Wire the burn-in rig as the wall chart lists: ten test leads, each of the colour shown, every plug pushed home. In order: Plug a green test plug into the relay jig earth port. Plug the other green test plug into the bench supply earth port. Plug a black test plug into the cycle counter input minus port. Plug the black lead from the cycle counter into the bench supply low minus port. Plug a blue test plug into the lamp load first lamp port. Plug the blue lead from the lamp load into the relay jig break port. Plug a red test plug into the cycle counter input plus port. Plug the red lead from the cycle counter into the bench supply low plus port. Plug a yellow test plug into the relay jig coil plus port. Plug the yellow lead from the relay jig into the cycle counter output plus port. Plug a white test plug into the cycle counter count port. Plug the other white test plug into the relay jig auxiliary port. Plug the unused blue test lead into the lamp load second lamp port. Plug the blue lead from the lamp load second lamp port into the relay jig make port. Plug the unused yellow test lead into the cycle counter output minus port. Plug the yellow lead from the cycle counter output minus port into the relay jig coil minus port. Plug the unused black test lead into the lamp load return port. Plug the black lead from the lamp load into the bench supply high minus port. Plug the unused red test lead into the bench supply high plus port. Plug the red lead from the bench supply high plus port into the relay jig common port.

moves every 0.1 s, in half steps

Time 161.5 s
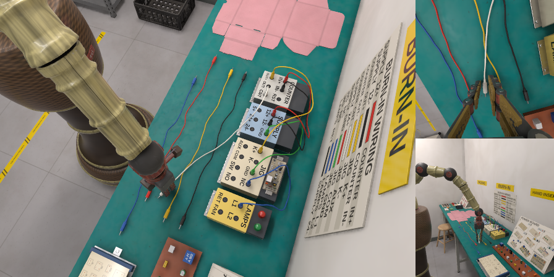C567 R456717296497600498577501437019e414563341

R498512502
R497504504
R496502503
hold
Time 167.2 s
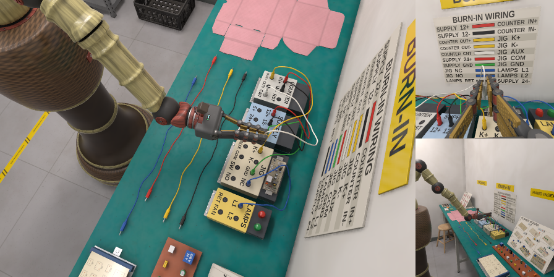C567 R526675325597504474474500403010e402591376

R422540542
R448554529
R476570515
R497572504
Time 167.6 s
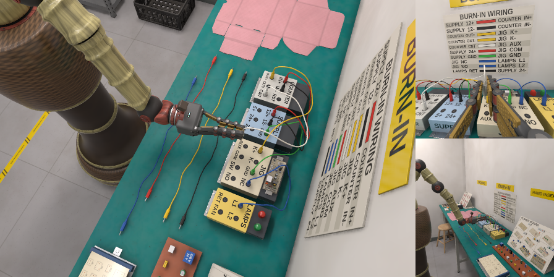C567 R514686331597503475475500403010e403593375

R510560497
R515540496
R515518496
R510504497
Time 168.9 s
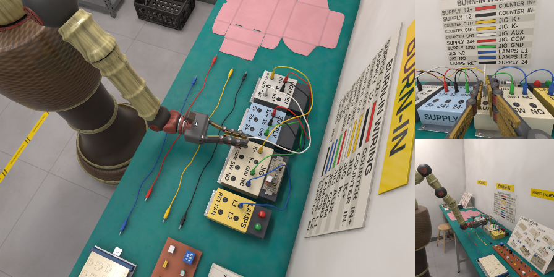C567 R518698330597503475475499403010e407604373

R497514504e521516493
R500506502498500500500
R500502502
R496506503
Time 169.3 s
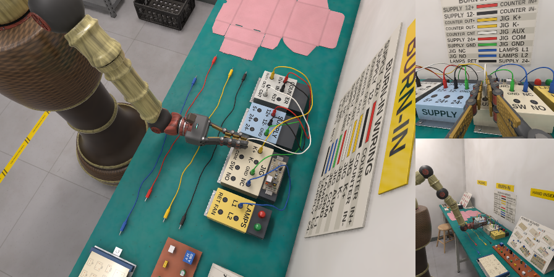C567 R518701330597502475475498403010e409607372

R496508503500500502500
R496514503
R494518503501500504500
R494518503
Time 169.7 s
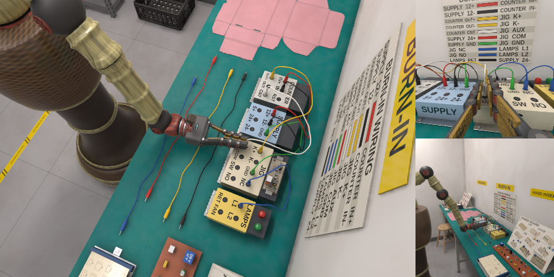C567 R518702330597502475475497403010e409609372

R494518503503502506500
R492520503
R491520505501500508500
R491516505
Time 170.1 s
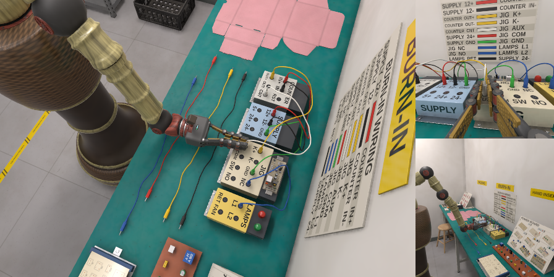C567 R518704330597503474474498403010e410609372

R492512503501500504500
R494508503502500502500
R496504503500500500500
R496498503
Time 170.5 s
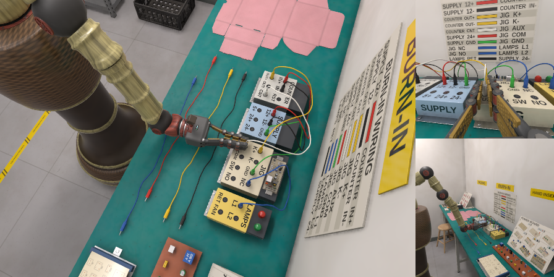C567 R518704330597502475475498403010e410610372

R498498502500500500500
hold
hold
R498498502500500500510
R498498502500500500509
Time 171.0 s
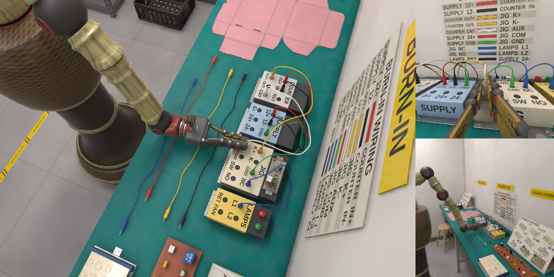C567 R518704330597502475475498403010e410610372

hold
hold
hold
R498494502
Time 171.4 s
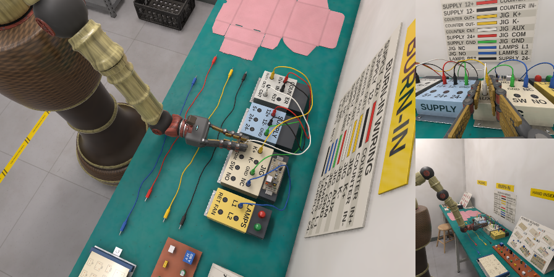C567 R518704330597502475475498403019e410610372

hold
hold
hold
R491496505
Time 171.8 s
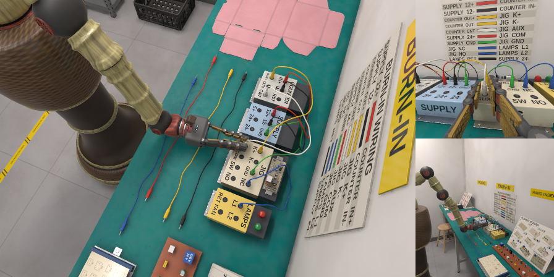C567 R518704330597502475475498403019e409609372

R483492506
R468480510
R454466512
R440452508497500506500
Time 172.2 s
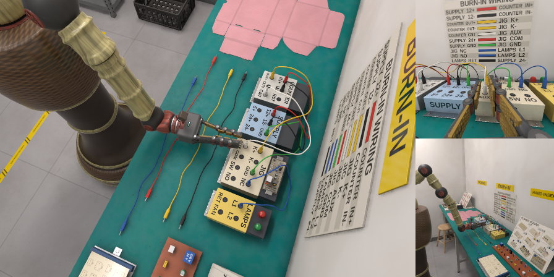C567 R510700332597503474475497403019e407604372

R430446497492500511500
R424444478487498521500
R420454461482496532500
R419464443476492541500
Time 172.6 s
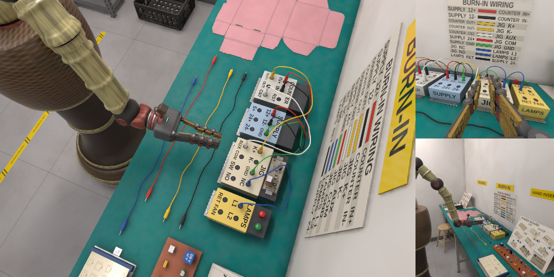C567 R494690326595519475478482404019e398584370

R414478434473490549500
R415486428473488551500
R413492426475484553500
R413498426475480553500
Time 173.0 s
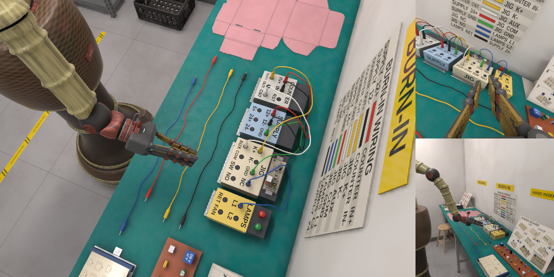C567 R476688311585548477498460409019e387564363

R411502426477478553500
R411508428479476554500
R411510426481474552500
R409512426483472552500
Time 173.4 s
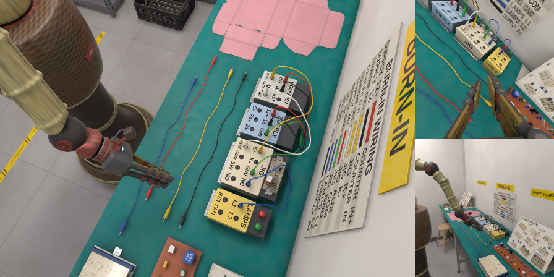C567 R457690295566573482531452418019e382552355

R409512426485470552500
R414512430487468551500
R420514435490468547500
R434516447493470541500
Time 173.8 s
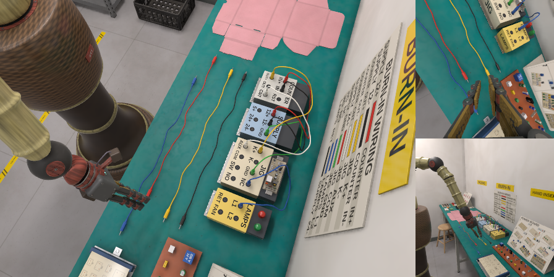C567 R440694281541590488564462433019e384544340

R449518461495474538500
R458520470498476534500
R463522475498474532500
R465526477500474530500
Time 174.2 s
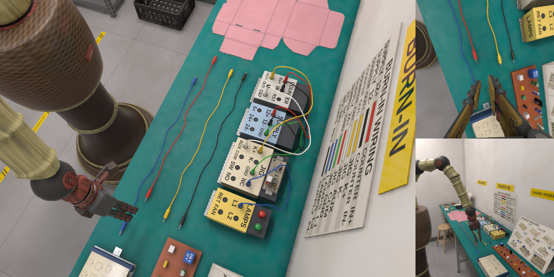C567 R431699274521598493583478448019e390542328

R469528478500474530500
R470530480502476531500
R472530482503478527500
R480524485502486518500
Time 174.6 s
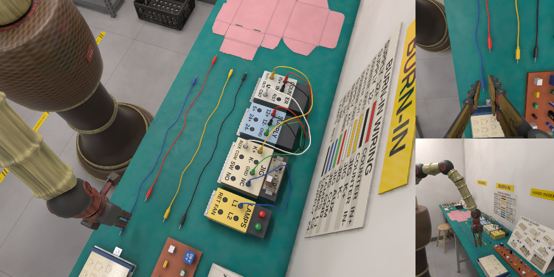C567 R426706270502600497593497462019e394549323

R489516492501492510500
R494504497
Re514506488
hold
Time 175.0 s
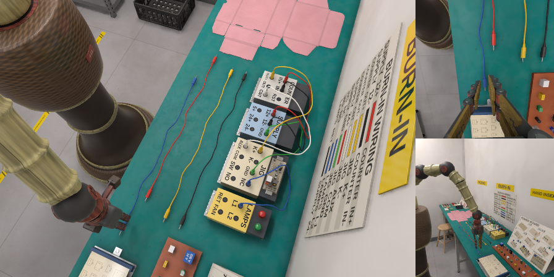C567 R425708269499600497593500464019e395552322

hold
R500510502
R497522504500500502500
R497534504
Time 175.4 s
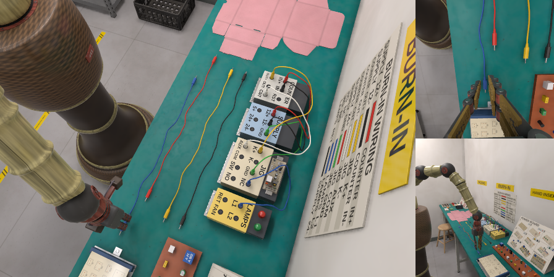C567 R425711269498600497593500464019e396554321

R500538500498498500500
R498534502
R498522502498500500500
R498510502
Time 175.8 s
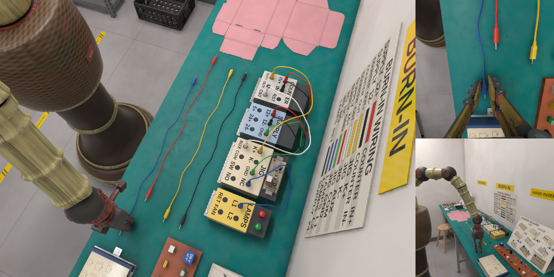C567 R425718269498600497594500465019e397561320

R497506504
hold
hold
R497504504500500500481
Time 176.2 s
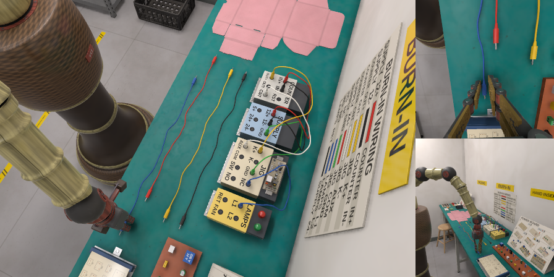C567 R425719269499600496594500465019e397561320

hold
R497502504500500502500
hold
hold
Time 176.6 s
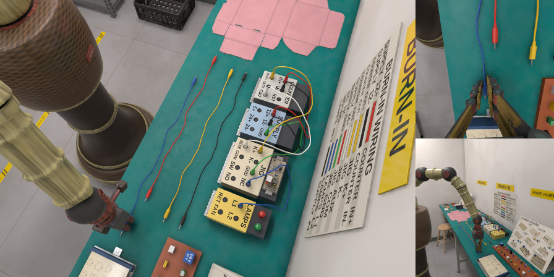C567 R426719268499600496594500465011e398561320

hold
hold
hold
hold
hold
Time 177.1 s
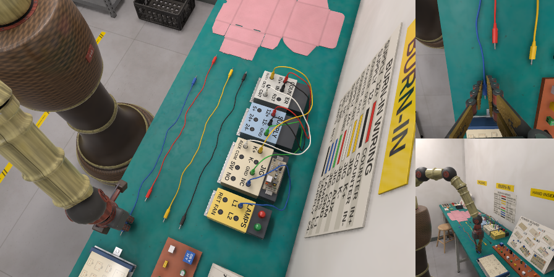C567 R426719268499600496594500465010e397561320

R494488503500500500500
R494474497498504498500
R498450484495510489500
R496432471494518481500
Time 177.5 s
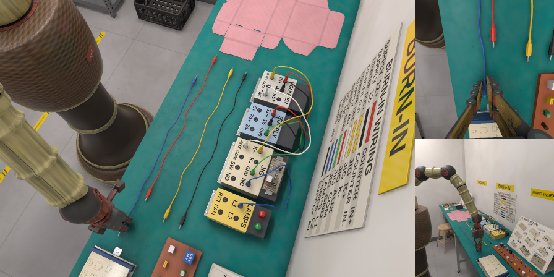C567 R425714267502600495592496462010e395557320

R490420452494528471500
R486418438495536463500
R489424434495538461500
R498432439497536459500
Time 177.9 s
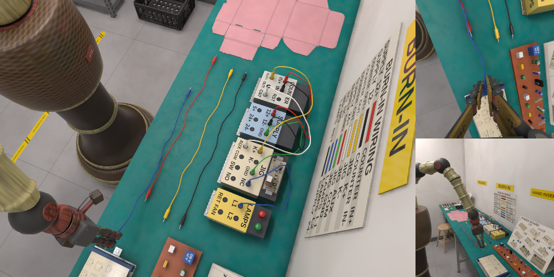C567 R423698255523596487577474442010e383546320

R526442459500536458500e464492499
R557452481500536456500
R584466507502536454500
R604474526505536450500
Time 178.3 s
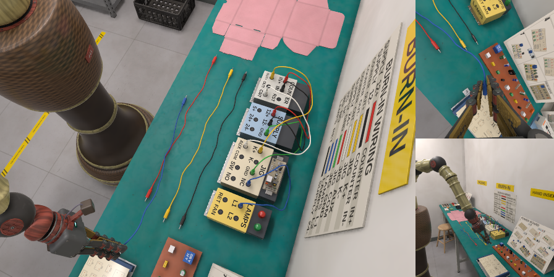C567 R434688250548585479547455424010e378545322

R614476535509534449500
R618478538511532447500
R620478538513528447500
R620478538515526446500
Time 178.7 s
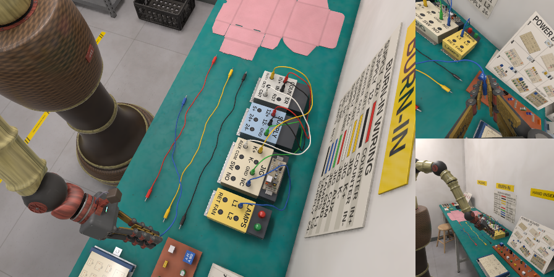C567 R459684257570566471510451413010e384552329

R618480542517524444500
R615486547519522444500
R610490553520520442500
R606496556522518440500
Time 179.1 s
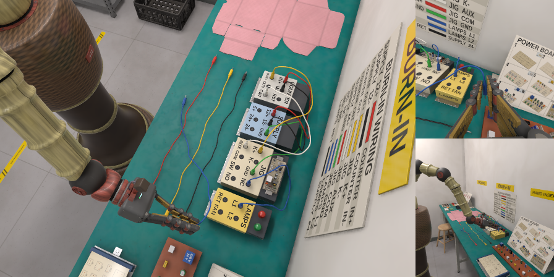C567 R484681265586539466478466408010e395565334

R594512551524512441500
R581528543523508445500
R561546530518504456500
R544558518512502467500
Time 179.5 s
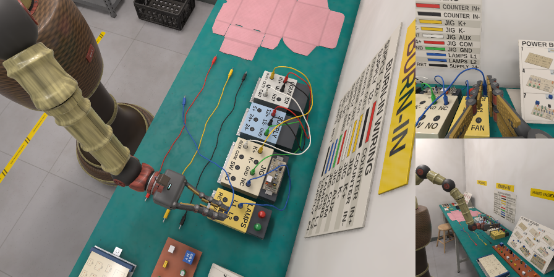C567 R502687273592511463464493407010e406588337

R531552506509502479500
R524540501
R518522500
R514510502
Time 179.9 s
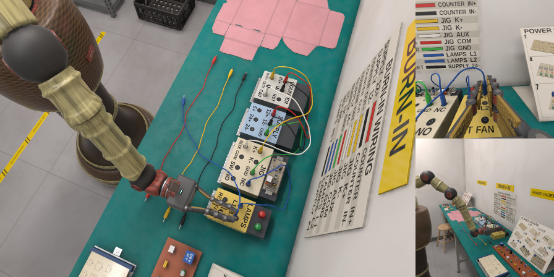C567 R508697273593503463463499407010e409604337

R508502503
hold
R500496502
hold
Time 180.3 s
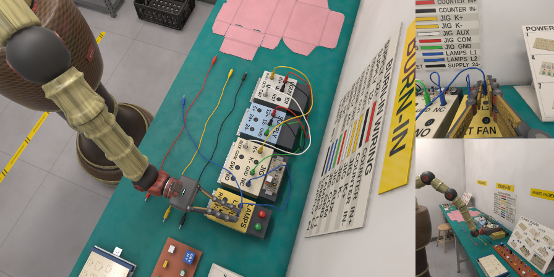C567 R509698273593504463463500407010e409605338

hold
hold
R496502503498500498500
R494510503496500497500
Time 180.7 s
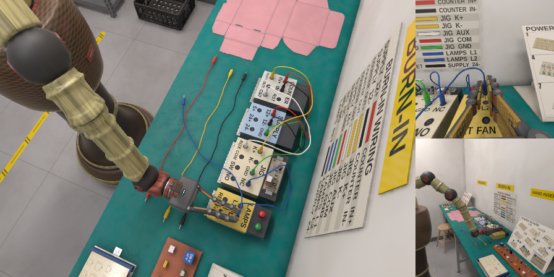C567 R509698273593503463463499407010e409605338

R496512503
R498506502
R498504502
R496506503
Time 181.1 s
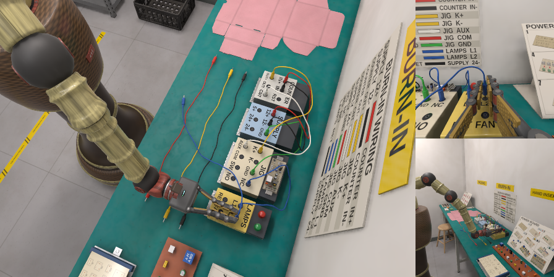C567 R509701272593502463463499407010e409609338

R496508503502500502500
R496512503
R494516503501500504500
R494518503
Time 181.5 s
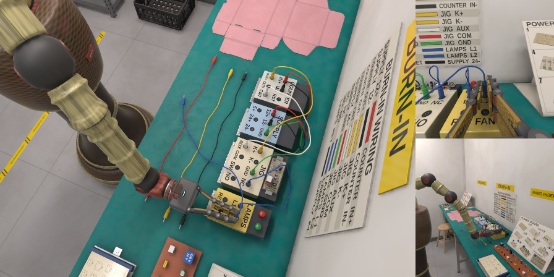C567 R509702272593502463463499407010e409611338

R493518505501500506500
R493520505
R491522505503502506500
R491522505
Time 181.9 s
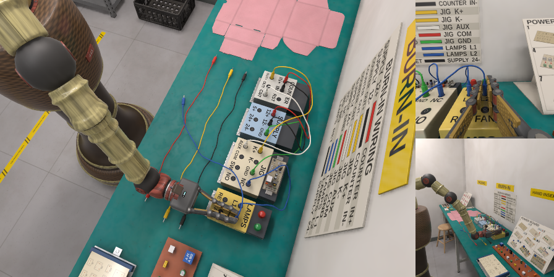C567 R509704272593503463463499407010e409612338

R493512505501500504500
R493506505502500502500
R496502503500500500500
R496498503
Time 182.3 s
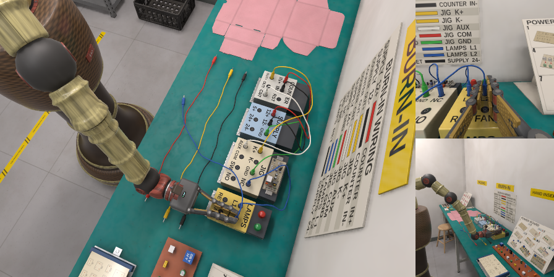C567 R509704272593502464464499407010e409612337

R497496504500502500500
hold
hold
R496496501500500500510
R496496501500500500509
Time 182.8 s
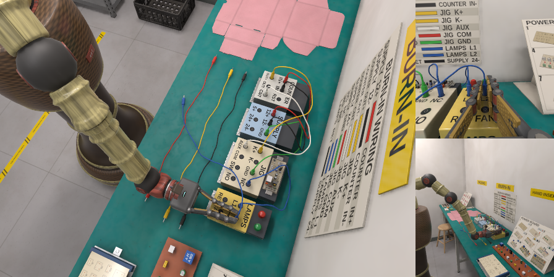C567 R509704272593502463463499407010e409612338

hold
hold
hold
hold
